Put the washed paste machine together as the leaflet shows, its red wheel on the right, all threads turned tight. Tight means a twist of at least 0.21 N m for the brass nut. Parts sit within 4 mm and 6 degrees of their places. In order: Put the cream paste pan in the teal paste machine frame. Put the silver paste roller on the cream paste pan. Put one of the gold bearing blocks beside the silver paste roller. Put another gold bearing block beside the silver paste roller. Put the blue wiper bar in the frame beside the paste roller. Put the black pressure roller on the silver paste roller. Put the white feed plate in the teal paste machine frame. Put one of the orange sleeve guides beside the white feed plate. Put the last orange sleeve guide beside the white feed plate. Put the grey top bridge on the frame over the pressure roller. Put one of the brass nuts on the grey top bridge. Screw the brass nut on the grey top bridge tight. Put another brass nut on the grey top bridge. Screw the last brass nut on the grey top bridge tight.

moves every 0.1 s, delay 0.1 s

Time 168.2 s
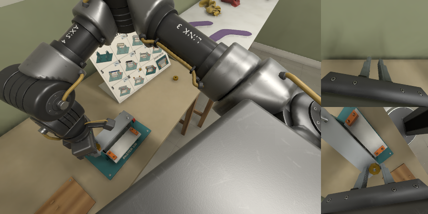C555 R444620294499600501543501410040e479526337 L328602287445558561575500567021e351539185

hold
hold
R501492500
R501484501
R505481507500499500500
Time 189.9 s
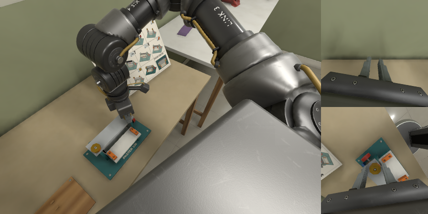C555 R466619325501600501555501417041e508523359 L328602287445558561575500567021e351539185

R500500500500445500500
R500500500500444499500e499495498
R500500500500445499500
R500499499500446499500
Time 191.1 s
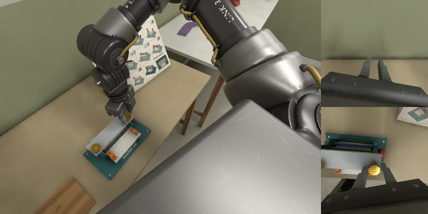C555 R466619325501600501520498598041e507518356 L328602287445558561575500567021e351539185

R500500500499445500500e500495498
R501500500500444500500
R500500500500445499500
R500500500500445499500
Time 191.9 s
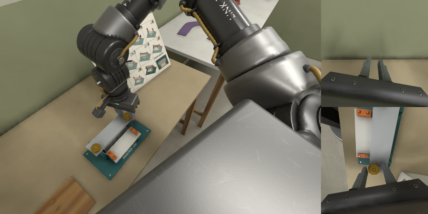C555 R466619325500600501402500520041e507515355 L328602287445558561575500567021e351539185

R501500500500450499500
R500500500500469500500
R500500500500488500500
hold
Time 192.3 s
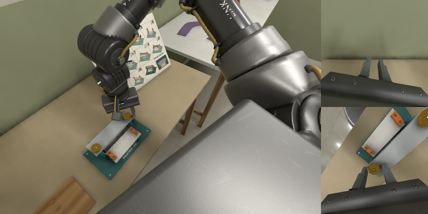C555 R466619325500600501407500464041e506513354 L328602287445558561575500567021e351539185

R500500500500500500460
hold
hold
hold
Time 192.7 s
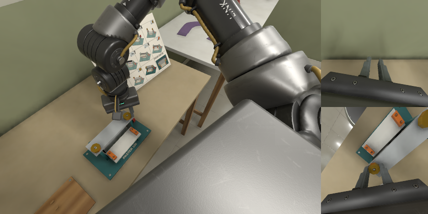C555 R466619325500600501407501463029e506513354 L328602287445558561575500567021e351539185

R500500499500505500500
R500500500500524500500
R500500500500544501500
R499500499500554501500e501503502
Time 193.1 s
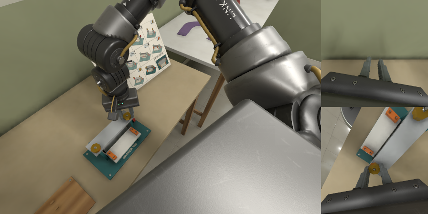C555 R466619325501600501401501484029e506514354 L328602287445558561575500567021e351539185

R499500499500555501500
R499500499500555501500
R499500500500556501500
R498500500501556502500e501502502
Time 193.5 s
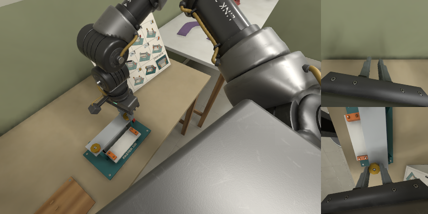C555 R466619325501600501419501559029e507515355 L328602287445558561575500567021e351539185

R498500500501556502500
R498500500501556501500
R498500500501555501500
R498500501501556502500e501503501
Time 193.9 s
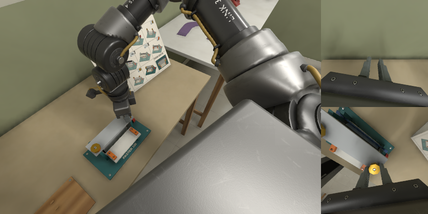C555 R466620325501600500484500599029e507517356 L328602287445557561575500567021e351539185

R497500501502556501500
R497500501502556501500
R498500502502556501500
R498500502501556501500e500502501
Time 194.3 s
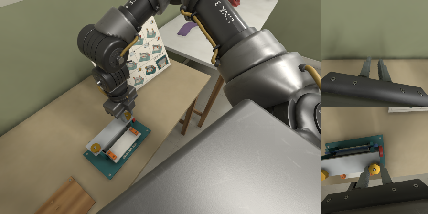C555 R466619325501600500559499581029e507519357 L328602287445557561575500567021e350539185

R498500502502555501500
R498500502502555501500
R498500502501556501500
R499500503501556501500e501503501
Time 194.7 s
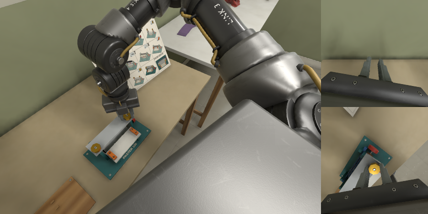C555 R466620325501600500599499515029e508521358 L328602287445557561575500567021e351539185

R499500503501555501500
R499500503502555501500
R499500503502556501500
R500500502501556501500e500502500
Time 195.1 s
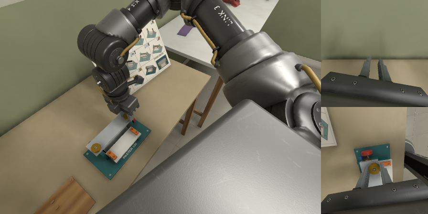C555 R466620325501600500581500441029e508523359 L328602287445557561575500567021e351539185

R500500502501556501500
R500500502501556501500
R500500502501556501500
R500500501501555501500e499502500
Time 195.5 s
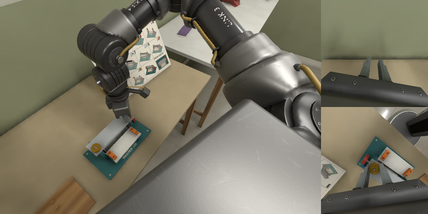C555 R466619325501600500514500401029e509524359 L328602287445558561575500567021e351539185

R501500501501550501500
R501500501501531500500
R501500501501512500500
hold
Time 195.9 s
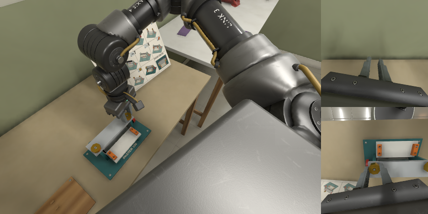C555 R466620325500600500459500409029e509525360 L328602287445558561575500567021e351539185

hold
R500500500501500500512
hold
hold
hold
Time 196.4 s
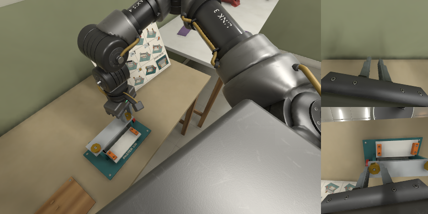C555 R466620325500600500458500409037e509525360 L328602287445558561575500567021e351539185

R500500500500495500500
R501500500500476500500
R501500501500457499500
R500499501500447499500e498494497
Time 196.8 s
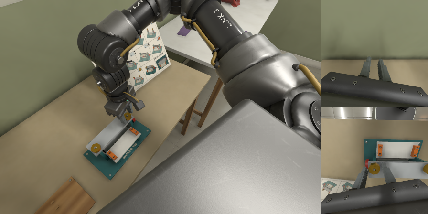C555 R466620325500600501471501404041e509525360 L328602287445558561575500567021e351539185

R500499500500444499500
R500500499500444500500
R500500499500445500500e499495498
R500500500500445499500
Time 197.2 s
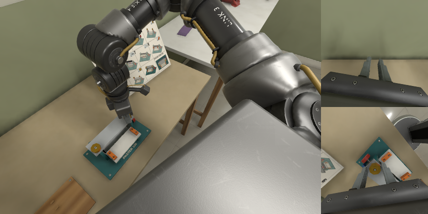C555 R466620325500600501546501411041e509524359 L328602287445558561575500567021e351539185

R500500500500445499500
R500500500500445499500
R500500500500445500500e500494498
R501500500500444500500
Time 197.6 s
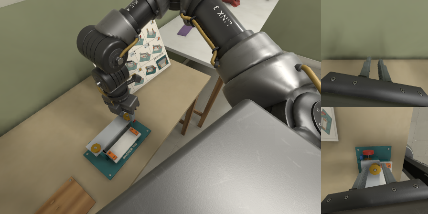C555 R466620325501600501595500469041e508522358 L328602287445558561575500567021e351539185

R501500500500445499500
R500500500500446499500
R500500500499444499500e500495498
R500499500499444500500
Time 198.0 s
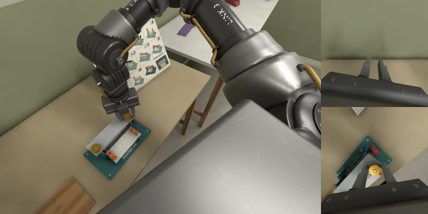C555 R466620325501600501589499545041e507521358 L328602287445558561575500567021e351539185

R500499500500445500500
R501500500500445500500
R501500500500445499500e498495497
R500500500500445499500
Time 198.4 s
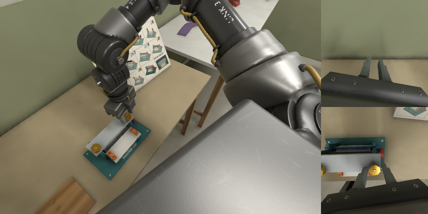C555 R466620325500600501531499595041e507519357 L328602287445558561575500567021e351539185

R499500500500445500500
R500500500500445500500e499495497
R501500500500446499500
R500499500500445499500
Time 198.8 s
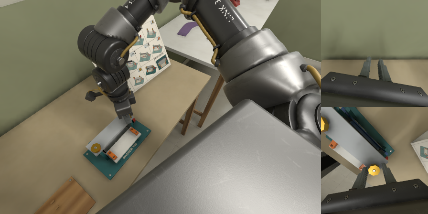C555 R466620325500600501463499593041e507517356 L328602287445558561575500567021e351539185

R500500500499445499500
R500500500499445499500e499495497
R501500500500445499500
R500499500500444500500
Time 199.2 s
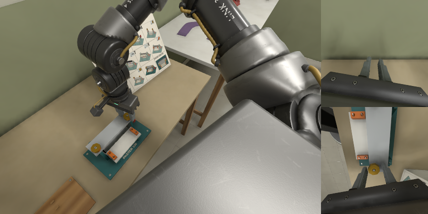C555 R466620325501600501405500531041e507515355 L328602287445558561575500567021e351539185

R500500500500450500500
R500500501500468500500
hold
hold
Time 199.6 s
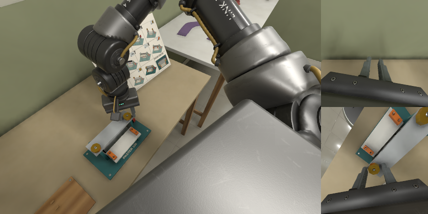C555 R466620325500600501406500466041e506514354 L328602287445558561575500567021e351539185

R500500499500500500460
hold
hold
hold
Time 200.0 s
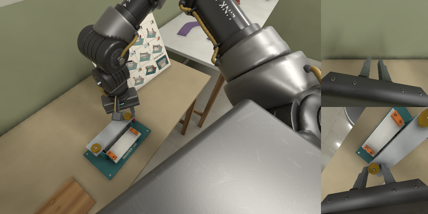C555 R466620325500600501407501464032e506514354 L328602287445558561575500567021e351539185

hold
hold
R500500500500506500500
R500500500500524500500e500499500
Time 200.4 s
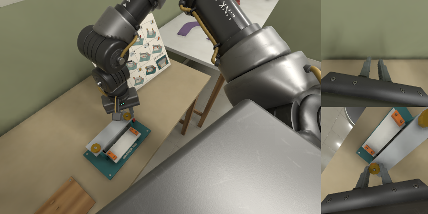C555 R466620325500600502406501465029e506514354 L328602287445558561575500567021e351539185

R500500500500543501500
R499500500500554501500
R499500500500555501500e501504502
R499500500500555501500
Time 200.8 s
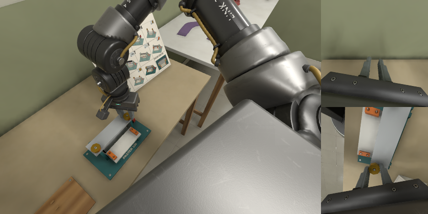C555 R466620325501600501403501525029e506515355 L328602287445558561575500567021e351539185

R499500500500554501500
R498500500501555502500e501504502
R498500500501555502500
R498500500501555502500
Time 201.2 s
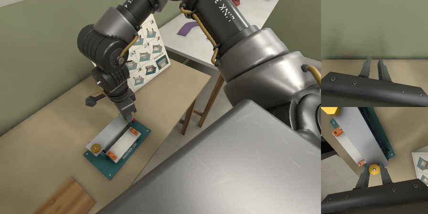C555 R466620325501600500448500586029e507517356 L328602287445558561575500567021e351539185

R498500501501556502500e500504501
R498500501501556501500
R498500501502555501500
R498500501502555501500
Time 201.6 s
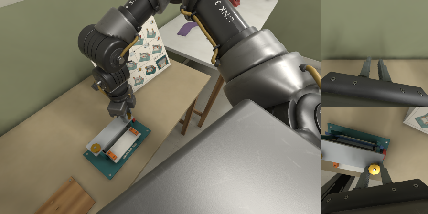C555 R466620325501600500524500597029e507518357 L328602287445557561575500567021e351539185

R498500502502555501500e499502500
R498500502502556501500
R498500502502555501500
R498500502501555501500e499502500
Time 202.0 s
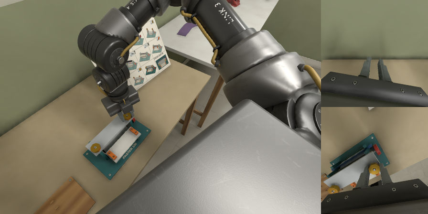C555 R466620325501600500586499551029e508520358 L328602287445557561575500567021e351539186

R499500502501555501500
R499500502501555501500
R499500502501555501500
R499500502501556501500e499503500
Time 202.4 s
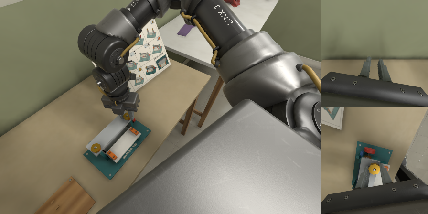C555 R466620325501600500599499486029e508522359 L328602287445557561575500567021e351539185

R499500502501556501500
R500500502502555501500
R500500502502555500500
R500500502501555501500e500502500
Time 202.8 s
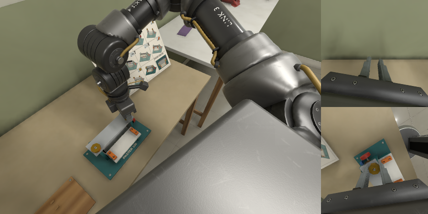C555 R466620325501600500552500414029e508524359 L328602287445558561575500567021e351539185

R500500502501555501500
R500500501501556501500
R500500501501551501500
R500500501501532500500
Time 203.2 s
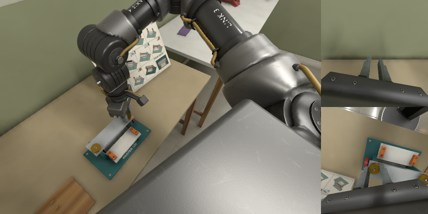C555 R466620325500600500477500403029e509525360 L328602287445558561575500567021e351539185

hold
R500500501501502500500
hold
R500500501501500500512
hold
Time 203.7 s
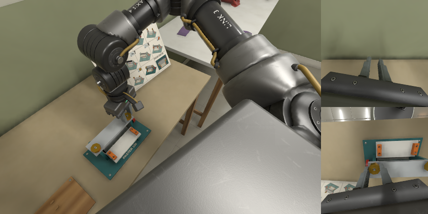C555 R466620325500600500459500409029e509526360 L328602287445558561575500567021e351539185

hold
hold
hold
R500500499500486500500e498497498
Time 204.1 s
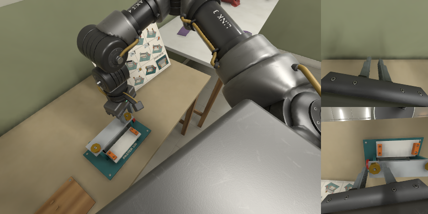C555 R466620325501600501459501409041e509526360 L328602287445558561575500567021e351539185

R500500499500465500500
R501500500500450500500
R501500500500446499500e499495498
R500500500500446499500
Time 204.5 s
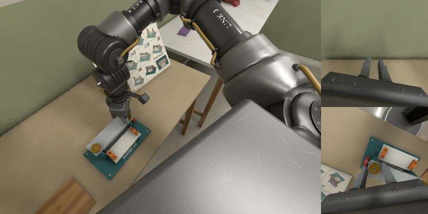C555 R466620325500600501499501400041e509525360 L328602287445558561575500567021e351539185

R500500500500445500500
R500500500500445500500e500495498
R500500500500445499500
R500500500500445499500
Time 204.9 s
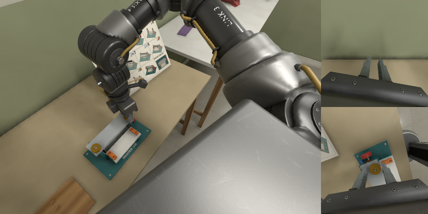C555 R466620325500600501576501436041e508523359 L328602287445558561575500567021e351539185

R500499500500445499500
R501499500500445500500e500494498
R501500500500445500500
R500500500500445499500
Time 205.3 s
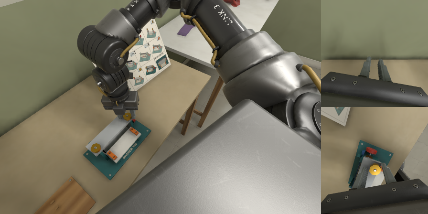C555 R466620325500600501600500508041e508522358 L328602287445558561575500567021e351539185

R500500500500445499500e498496497
R500500500500444499500
R500500500499445499500
R500500500499445499500e500495498
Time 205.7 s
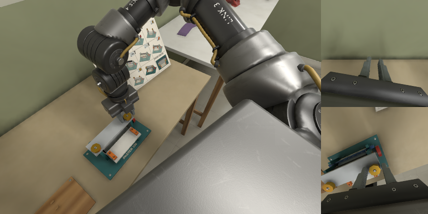C555 R466620325501600501564499576041e507520357 L328602287445558561575500567021e351539185

R500500500500445500500
R501500500500445500500
R500499500500444500500
R500499500500445499500e499495498
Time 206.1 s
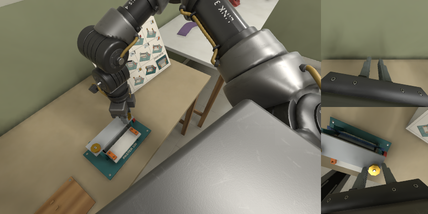C555 R466620325500600501492499600041e507518356 L328602287445558561575500567021e351539185

R500500500500445499500
R501500500500445499500e499494497
R500500500499444499500
R500500500499445499500
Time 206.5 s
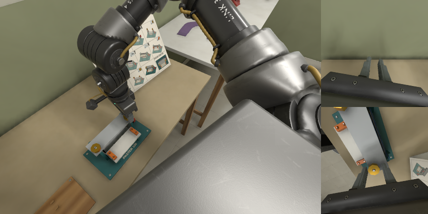C555 R466620325500600501424499565041e507516355 L328602287445558561575500567021e351539185

R500500500500445500500e499495497
R500500500500445500500
R500499500500445500500
R501500500500458499500
